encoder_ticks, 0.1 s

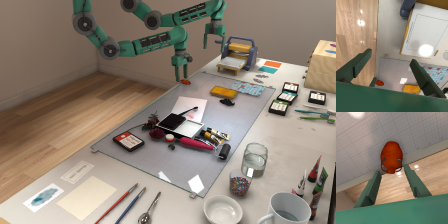R joints -52 -4 29 77 132 121 18, 318 123 7, 12 -2 -99, -16 -99 0, 59. L joints 21 -34 76 69 57 -143 122, 386 379 133, 1 -1 -100, 100 -7 1, 104. Torso joints 368. Base. Camera 1014 -1173 624, -45 74 -49, 85 53 2
1462,1999,2374,2920,3554,3424,2258,59,2285,1658,2915,2832,2699,419,3431,104,368,0,0,2048

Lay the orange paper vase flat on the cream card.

1464,2002,2364,2915,3568,3405,2266,59,2285,1658,2915,2832,2699,419,3431,104,368,0,0,2048
